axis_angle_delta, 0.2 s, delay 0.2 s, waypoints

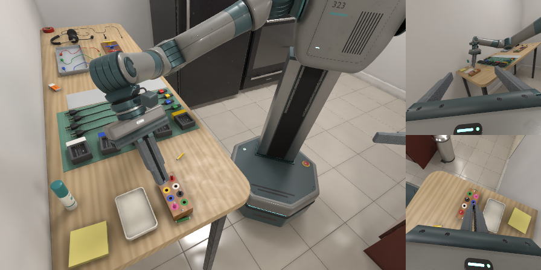R 691 -418 76, 25 43 -87, 87 -49 0, 6. L 598 50 216, 14 -99 -7, -99 -14 -8, 128. Camera 965 -260 514, -71 -16 -69, -27 96 6

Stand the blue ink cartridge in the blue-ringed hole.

right position: 1.5 2.5 -1.8; gripper: 0.0
left position: 0.0 0.0 0.0; rotation: -0.46 -0.86 0.22 0.1
